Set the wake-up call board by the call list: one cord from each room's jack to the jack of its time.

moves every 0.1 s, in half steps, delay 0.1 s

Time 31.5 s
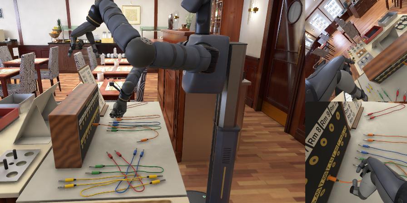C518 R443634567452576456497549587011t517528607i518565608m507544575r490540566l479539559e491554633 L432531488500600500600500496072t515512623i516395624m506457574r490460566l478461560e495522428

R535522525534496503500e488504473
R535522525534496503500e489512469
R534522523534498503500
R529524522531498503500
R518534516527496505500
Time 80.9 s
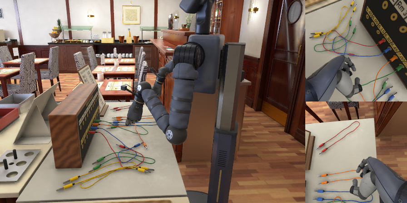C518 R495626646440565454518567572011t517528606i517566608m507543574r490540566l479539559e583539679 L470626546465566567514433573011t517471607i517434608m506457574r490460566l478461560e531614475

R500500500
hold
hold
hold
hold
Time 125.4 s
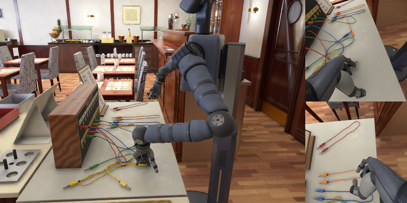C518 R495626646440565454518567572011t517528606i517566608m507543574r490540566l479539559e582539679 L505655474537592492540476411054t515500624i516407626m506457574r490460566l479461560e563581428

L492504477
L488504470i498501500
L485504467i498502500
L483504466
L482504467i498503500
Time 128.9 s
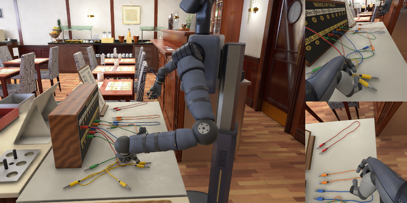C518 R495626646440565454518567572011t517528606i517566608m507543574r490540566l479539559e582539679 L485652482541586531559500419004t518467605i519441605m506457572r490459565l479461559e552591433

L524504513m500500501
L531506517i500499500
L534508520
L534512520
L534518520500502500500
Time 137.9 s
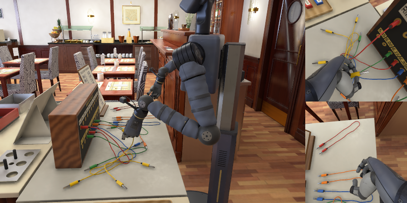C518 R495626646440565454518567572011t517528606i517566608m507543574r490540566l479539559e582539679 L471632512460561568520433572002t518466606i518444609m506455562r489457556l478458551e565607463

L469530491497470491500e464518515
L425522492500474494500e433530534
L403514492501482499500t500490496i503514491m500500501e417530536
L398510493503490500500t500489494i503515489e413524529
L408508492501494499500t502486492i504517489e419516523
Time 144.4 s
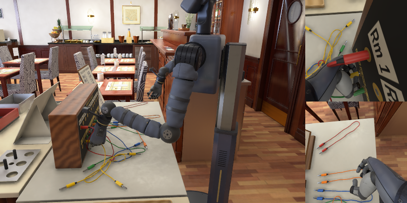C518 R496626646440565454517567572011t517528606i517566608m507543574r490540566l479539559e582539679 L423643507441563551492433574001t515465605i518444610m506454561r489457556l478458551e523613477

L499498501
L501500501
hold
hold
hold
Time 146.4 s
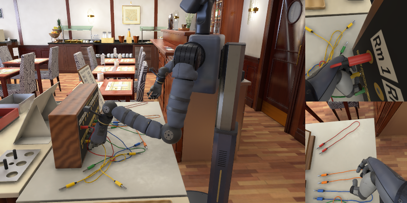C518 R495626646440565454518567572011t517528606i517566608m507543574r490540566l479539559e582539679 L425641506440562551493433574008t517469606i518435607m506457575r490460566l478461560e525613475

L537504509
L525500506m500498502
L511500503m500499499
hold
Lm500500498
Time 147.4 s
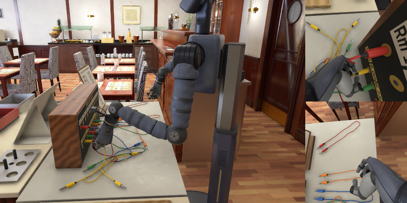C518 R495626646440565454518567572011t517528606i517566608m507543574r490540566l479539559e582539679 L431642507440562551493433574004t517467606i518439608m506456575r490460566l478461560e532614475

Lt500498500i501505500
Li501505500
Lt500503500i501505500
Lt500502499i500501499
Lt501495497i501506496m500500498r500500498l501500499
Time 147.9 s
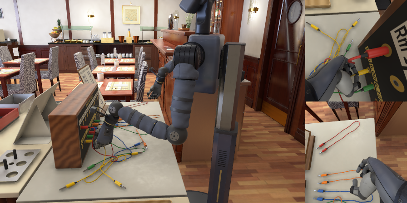C518 R495626646440565454518567572011t517528606i517566608m507543574r490540566l479539559e582539679 L431642507440562551493433574000t517465606i519445609m506456574r490460566l478461560e532614475

Lt501487493i502512492m500500497r500500497l501500497
Lt502482490i503517489m500500497r500500497
Lm500500497r500500497l501500497
Lm500500497r500500497l501499497
L496498499t502484491i503516489m500500497
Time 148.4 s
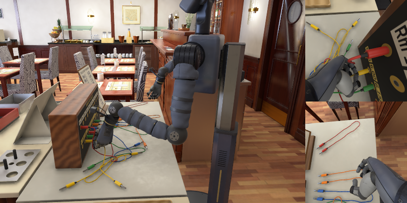C518 R495626646440565454518567572011t517528606i517566608m507543574r490540566l479539559e582539679 L431642507440562551493433574000t518462605i520447607m506456571r490460563l479461556e532614475

L489498500m500500497r500500497l500500498
L484498498m500500497l500500498
L479498498
L473500498m500500497r500499497l500499498
L472500497
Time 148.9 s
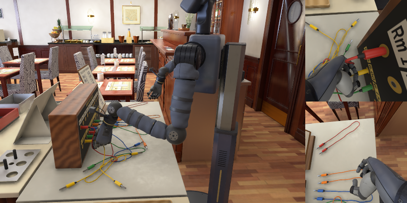C518 R496626646440565454517567572011t517528606i517566608m507543574r490540566l479539559e582539679 L430642507441562551493433574000t517461604i519447607m506456566r490460559l479460553e530614475

L475496497
Lm500499498r500499499l500499499
L484496498
L499496499
L501498499r500499499
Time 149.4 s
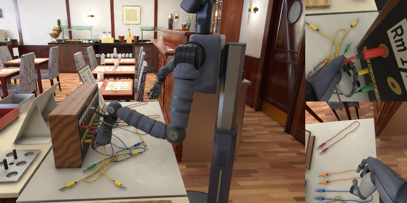C518 R496626646440565454517567572011t517528606i517566608m507543574r490540566l479539559e582539679 L430642507440562551493433574000t517461604i519447607m506455563r490458557l478459551e530614476

L500498500
hold
hold
Lr499499499
Lt503488493i503512492m500500502r500500501l500500501
Lt501499500i500500498m500500504r500500503l501501503
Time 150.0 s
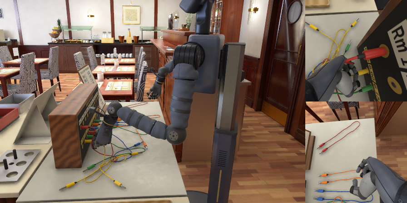C518 R495626646440565454518567572011t517528606i517566608m507543574r490540566l479539559e582539679 L430642507440562551493433574000t517461605i519447607m506455563r490457556l478459551e531614476

Lt501507502i499490500m500500507r500503509l501502507
Lt500509501i498488501m500501509l500501504
Lt500510501i498488501r500501506l500501502
Lt500506501i499495501m500501504r500500504l500500502
Lt500502501m500500502r500500502
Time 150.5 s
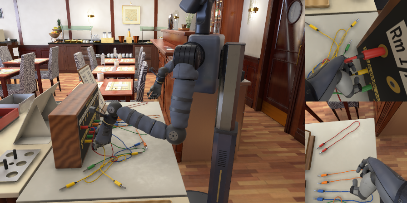C518 R495626646440565454518567572011t517528606i517566608m507543574r490540566l479539559e582539679 L430642507440562551493433574011t517471606i517434608m506456573r490460565l478460556e531614476

Li500501500
Li500501500l500500501
Lr500500499
L511492494500502500500e507498485
L527482488497506500500
L545470484497512500500l501500501
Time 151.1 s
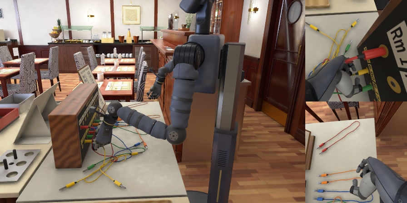C518 R495626646440565454518567572011t517528606i517566608m507543574r490540566l479539559e582539679 L431641507441562551494433574012t517472607i517434608m506456574r490460566l478460559e531614474

L557460481496520501500
L551452492494528500500
L537444509492534500500e495486455
L517438529489536500500e465488467
L501434544489536500500e441490488
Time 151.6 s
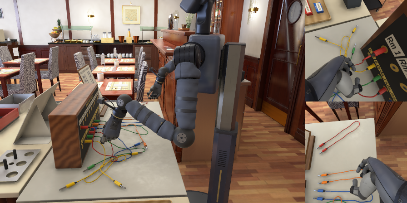C518 R495626646440565454518567572011t517528606i517566608m507543574r490540566l479539559e582539679 L444630505452565559510437577011t517471607i517434608m506456574r490460566l479461560e537611463

L489432552490534501500e426490502
L488434554491534503500
L492444547491536503500
L498458535493536504500
L505468523494536506500
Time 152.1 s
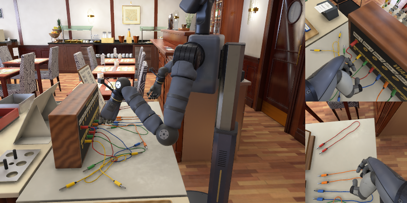C518 R495626646440565454518567572011t517528606i517566608m507543574r490540566l479539559e582539679 L444613518472571565537446575011t517471607i517434608m506456574r490460566l479461560e519608463

L513476516494536506500
L517484509496536507500
L521490505497536508500
L524494499497536508500e513482456
L526498495498536507500
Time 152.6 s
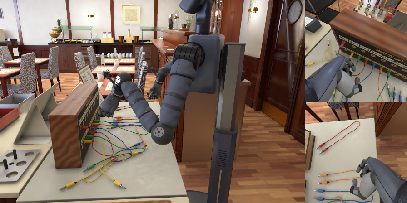C518 R495626646440565454518567572011t517528606i517566608m507543574r490540566l479539559e582539679 L448607522491573567564453560011t517471607i517434608m506456574r490460566l479461560e516605457

L527502493498536507500
L528504492500534508500
L528506489500534508500
L526508489498536507500
L523510489500536506500
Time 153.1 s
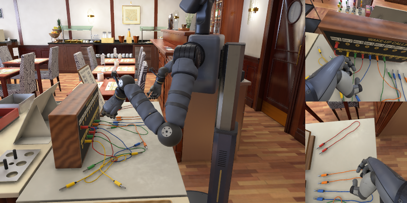C518 R495626646440565454518567572011t517528606i517566608m507543574r490540566l479539559e582539679 L456607520508574566584459535011t517471607i517434608m506456574r490460566l479461560e523599445

L520512489501536507500
L519512490500536508500
L517514489500534508500
L516514490500534508500
L513516490500536508500
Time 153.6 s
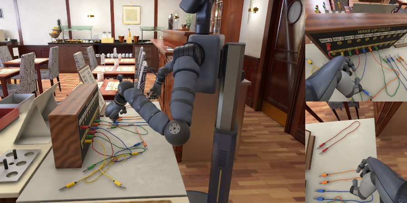C518 R495626646440565454518567572011t517528606i517566608m507543574r490540566l479539559e582539679 L463611517525576560594466504011t517471607i517434608m506456574r490460566l479461560e528593435

L511516489500536508500
L510518490501534507500
L509518492501534507500
L507520490500536508500
L506520492501536510500
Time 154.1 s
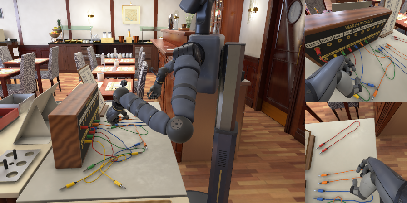C518 R495626646440565454518567572011t517528606i517566608m507543574r490540566l479539559e582539679 L466616514538578550592473472011t517471607i517434608m506456574r490460566l479461560e529587429

L503520492501534510500
L503522492501534510500
L503524492503536509500
L503526492503536509500
L503528492504534510500
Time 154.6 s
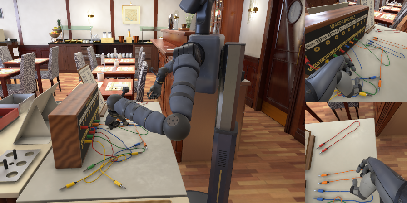C518 R495626646440565454518567572011t517528606i517566608m507543574r490540566l479539559e582539679 L468622512546581536579482442011t517471607i517434608m506456574r490460566l479461560e525584428

L504532493504534510500
L504534493506536509500
L506538494504536507500
L506542494504534507500
L506548494507534507500
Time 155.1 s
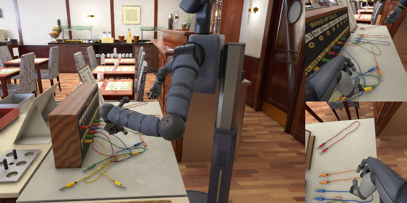C518 R495626646440565454518567572011t517528606i517566608m507543574r490540566l479539559e582539679 L469630509548584525559490420011t517471607i517434608m506456574r490460566l479461560e521586430

L506552497508534506500
L507554499507532504500
L507552499504528504500
L506546500504522504500
L504540499503516503500
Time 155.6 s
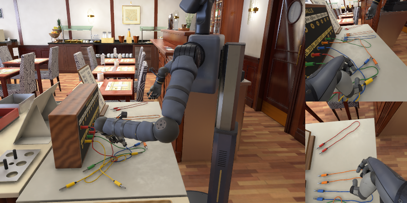C518 R495626646440565454518567572011t517528606i517566608m507543574r490540566l479539559e582539679 L471646508550585514529498404011t517471607i517434608m506456574r490460566l479461560e517592437

L503524500501508501500
hold
hold
L504502496500496500500
L507506493500490500500
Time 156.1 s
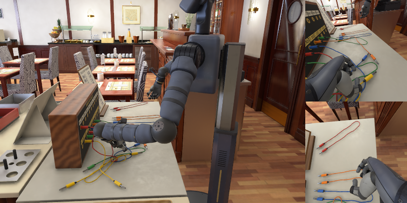C518 R495626646440565454518567572011t517528606i517566608m507543574r490540566l479539559e582539679 L471651508550586511521500402011t517471607i517434608m506456574r490460566l479461560e516594440

L511508492500486500500
L513508490500484500500
L513510490500482500500
L513512490500482500500
L513514490500482500500
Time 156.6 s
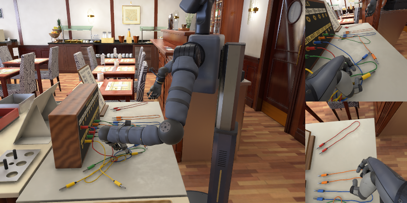C518 R495626646440565454518567572011t517528606i517566608m507543574r490540566l479539559e582539679 L474653506548586518534500406011t517471607i517434608m506456574r490460566l479461560e523593437

L513518490500484500500
L509528494500490500500
L504534499
L501528501
L500518503
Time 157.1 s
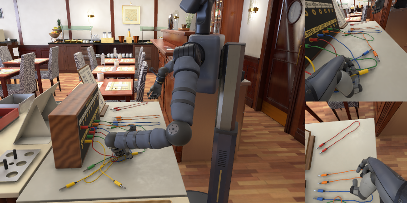C518 R495626646440565454518567572011t517528606i517566608m507543574r490540566l479539559e582539679 L477660504546586523545500411011t517471607i517434608m506456574r490460566l479461560e529594436

L504510507
L513504513
L518504516
L520506514499500499500
L520506512r500499501
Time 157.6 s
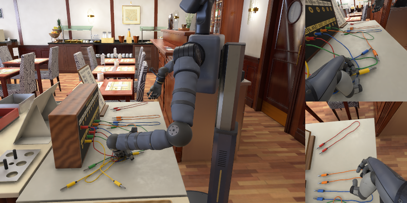C518 R495626646440565454518567572011t517528606i517566608m507543574r490540566l479539559e582539679 L478662506546586523545501411011t517472607i517435608m506456574r490460566l479461560e530595438

L520506509
L514506506
Lt500501500
hold
hold
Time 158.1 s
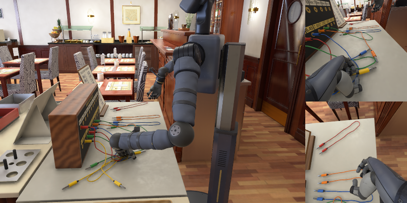C518 R495626646440565454518567572011t517528606i517566608m507543574r490540566l479539559e582539679 L480662508545586523545500411011t517471606i517435607m506456574r490460566l479460560e532595437

hold
L507504504497502506500t500505501i500495501r499500501
L506504506491502514500i499495501
L504502507490506515500t499505500i499494501
L504500507491510514500t499504500
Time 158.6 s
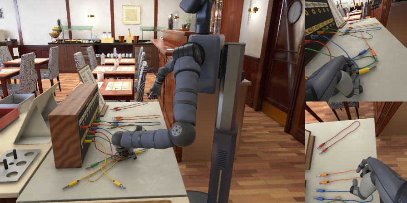C518 R495626646440565454518567572011t517528606i517566608m507543574r490540566l479539559e582539679 L480662508539590520545500410015t518475607i517433607m506456574r490460566l479460560e533595436

L511502509494508508500t499502500i499495501
L522502512t500499500r501500500
L530504513t500498500
L528506512
L520506509i499500502
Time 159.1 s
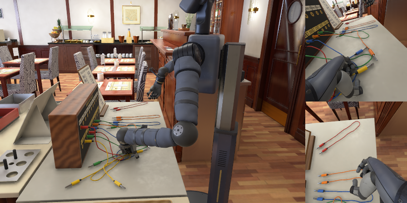C518 R495626646440565454518567572011t517528606i517566608m507543574r490540566l479539559e582539679 L484662511535593515541500409019t517476606i517429607m506456574r490460567l479460560e535594435

Lt500499500i500501502
hold
hold
L508506500i500501501
hold
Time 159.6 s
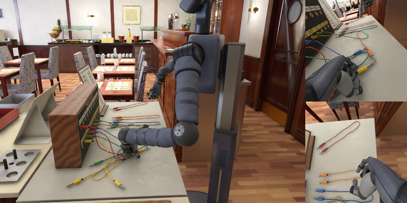C518 R495626646440565454518567572011t517528606i517566608m507543574r490540566l479539559e582539679 L485662511534593516541500409017t517475606i517429608m506456574r490460567l479460560e536594435

Li500502501
hold
L508498500i500502500r500500499
L508488500t501494498i501507498m500500498r500500498l500500498
L511482506499498499500t501497500i501504500m500501500r499500500l500501500
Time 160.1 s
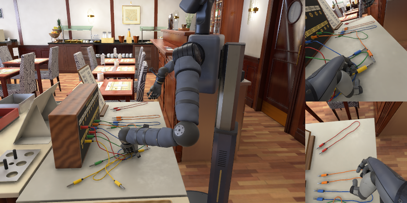C518 R495626646440565454518567572011t517528606i517566608m507543574r490540566l479539559e582539679 L485662511535592516541500409017t517475606i517430608m506456574r490460566l479460560e536594435

L515482510500490497500t501494498i501506497m500500499r500500499l500500499
L520490514501488496500t500503501i500500501
L522496517503488497500t500501500i500503499m500499500r501500500l501500500
L517500512501490499500t500495498i501507498m500500498r500500498l500500499
Lt500500501i500499501m500500501r499500501l500500501
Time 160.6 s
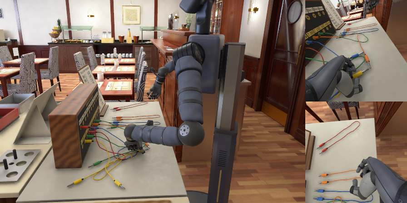C518 R495626646440565454518567572011t517528606i517566608m507543574r490540566l479539559e582539679 L490658515536591519548499412011t517472606i518436607m506456573r491460565l479461559e540593434

Lt500501501r499500501
hold
hold
L497502500500496500500
L496506501500490500500
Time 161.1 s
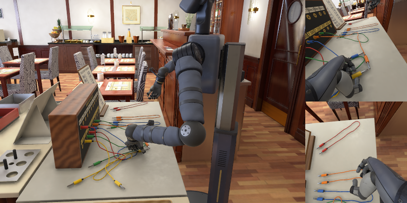C518 R495626646440565454518567572011t517528606i517566608m507543574r490540566l479539559e582539679 L491658515535591520550499413011t517472606i518435608m506456574r490460566l479461560e541593434

L496512501500492500500
L497516500
L499516501
L500512500
L501510499
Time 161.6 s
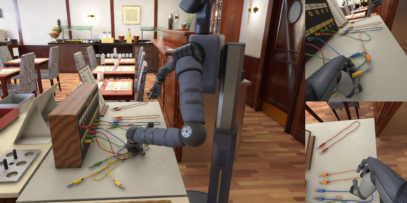C518 R495626646440565454518567572011t517528606i517566608m507543574r490540566l479539559e582539679 L490662516534591522554500416011t517472606i518436607m506456574r490460566l479461560e542595436

L501508499i499498501
hold
hold
Li499497502
Lt500495500i500503502
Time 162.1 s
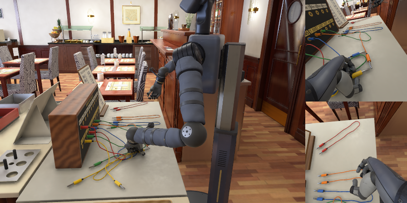C518 R495626646440565454518567572011t517528606i517566608m507543574r490540566l479539559e582539679 L490662516534591522554500416010t517472606i518436606m506456574r490460566l479461560e542595436

hold
Li500504501
L503508497499500499500t500497500i500499501
L504508496
Lt500498500
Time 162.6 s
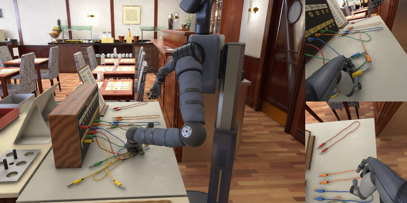C518 R495626646440565454518567572011t517528606i517566608m507543574r490540566l479539559e582539679 L489662516534591522554501416005t518467607i518438607m506456574r490460566l479461560e542595436

Lt500502499i499500500
Lt500498497i500505498m500500499r500500499l500500499
Lt501491494i501511495m500500497r500500497l500500497
Lt502484491i503516492m500500497l501500497
Li503515493m500500497r500500497
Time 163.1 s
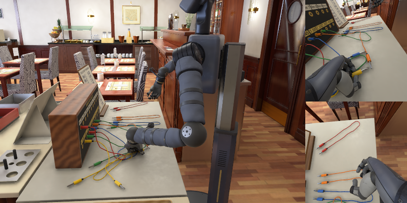C518 R495626646440565454518567572011t517528606i517566608m507543574r490540566l479539559e582539679 L490662516534591522554501416001t518464604i518440606m506456572r490460564l478461558e543595436

Lt502486493m500500497r500500497l501499498
Lm500500497l501500498
Lt502485492i503516492m500500497r500500497l500500498
Lm500500497r500500497l500500498
hold
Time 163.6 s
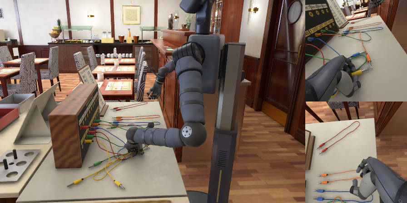C518 R495626646440565454518567572011t517528606i517566608m507543574r490540566l479539559e582539679 L489662516534591522554501416000t517463605i519440607m506456567r490460560l479460555e542595436

Li503517491m500500497r500499497l500499498
L506504497
L506498497
L504490496t503484491m500499498r500499499l500499498e504498499
L501480499
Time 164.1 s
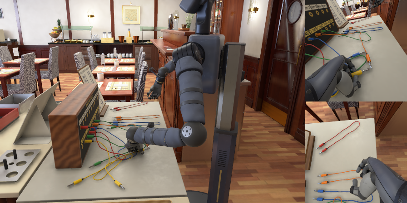C518 R495626646440565454518567572011t517528606i517566608m507543574r490540566l479539559e582539679 L490661516534591522554500416000t517463605i518440607m506456564r490459557l478459552e543595436

L500470500
L500466500i504517489r500499499
L500468500
L500480500
hold
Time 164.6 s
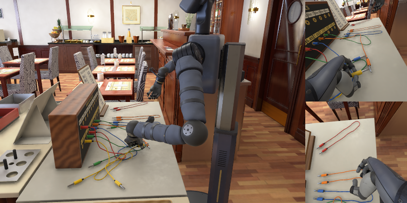C518 R495626646440565454518567572011t517528606i517566608m507543574r490540566l479539559e582539679 L490653515534591522554500416000t517463606i518440608m506455563r490458556l478458551e543592433

hold
L500498500
L500480500500498500500
L500458500499494499500
L500440500496486496500
L500432500493478496500
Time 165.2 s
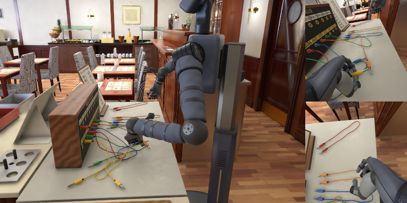C518 R495626646440565454518567572011t517528606i517566608m507543574r490540566l479539559e582539679 L490648516534591522556499417000t517463606i518440608m506455563r490458556l478458551e543590431

L493440501492472494500e517500500
L490454504492468491500
L484466507492466491500
L480474508492466491500
L480480508493466490500
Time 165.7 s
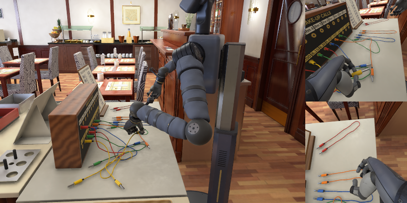C518 R495626646440565454518567572011t517528606i517566608m507543574r490540566l479539559e582539679 L488634516534591525576489436000t517463606i518440608m506455563r490458556l478458551e546591432

L480482508493466490500
L479486510494466489500
L479486510494468489500
L479488510494468489500
L479488510496466490500
